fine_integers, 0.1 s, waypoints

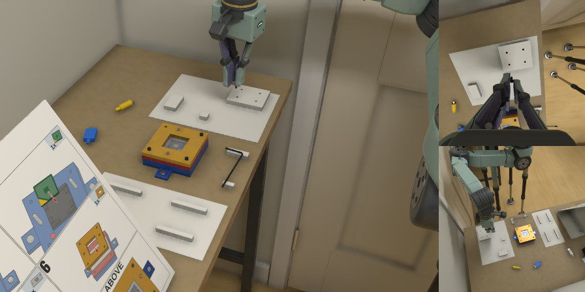R 535 -364 77, 0 0 -100, -91 42 0, 5. Base. Camera 494 461 594, 6 -76 -64, -99 -10 3
53467,-36416,7750,16923,-26447,72,546,0,0,0

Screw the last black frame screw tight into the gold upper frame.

57720,-32056,7656,24242,-19937,82,0,-2,90,1
